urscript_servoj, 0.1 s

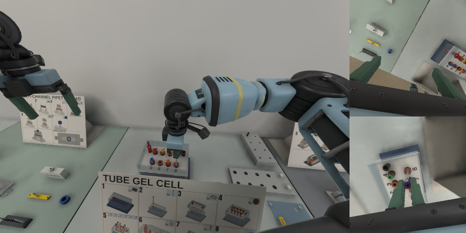R joints 121 25 -99 109 -81 83 9, 418 -65 1035, 1 0 -100, -96 28 -1, 14. L joints 129 47 -87 87 -76 109 -137, 504 298 1200, 0 0 -100, 0 -100 0, 110. Torso joints 471. Base. Camera 156 -15 1405, 79 -13 -60, -17 -99 0
servoj([2.1073, 0.4289, -1.7302, 1.8978, -1.4065, 1.4474, 0.1539]) # right
rq_move(223) # right
servoj([2.2528, 0.8123, -1.5228, 1.5112, -1.3261, 1.8950, -2.3954]) # left
rq_move(0) # left
set_torso([0.471])
set_base([0.000, 0.000, 0.0000])

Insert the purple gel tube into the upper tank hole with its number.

servoj([2.0567, 0.4252, -1.7747, 1.9046, -1.4718, 1.3984, 0.1662]) # right
rq_move(255) # right
set_base([0.000, 0.000, 0.0001])
